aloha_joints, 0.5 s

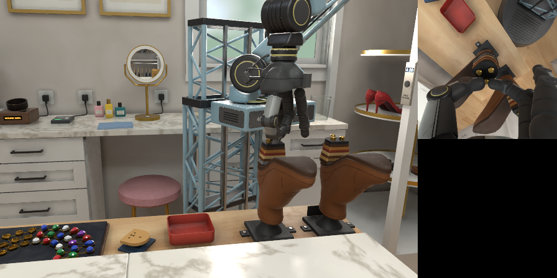R joints -33 46 -87 130 55 62 161, 448 -257 251, 1 0 -100, -38 93 0, 5, tips 0 -17 158, 30 102 173, 0 11 160, -30 102 173. Torso joints 519. Camera 987 -836 436, -80 56 -24, 57 82 1
[-0.569, 0.803, -1.518, 2.263, 0.961, 1.081, 2.809, 0.03, 0.000, -0.017, 0.158, 0.030, 0.102, 0.173, 0.000, 0.011, 0.160, -0.030, 0.102, 0.173, 0.519]

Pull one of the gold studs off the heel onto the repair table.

[-0.576, 0.800, -1.530, 2.258, 0.950, 1.090, 2.817, 0.00, 0.000, -0.008, 0.152, 0.030, 0.097, 0.175, 0.000, -0.006, 0.149, -0.030, 0.095, 0.176, 0.519]
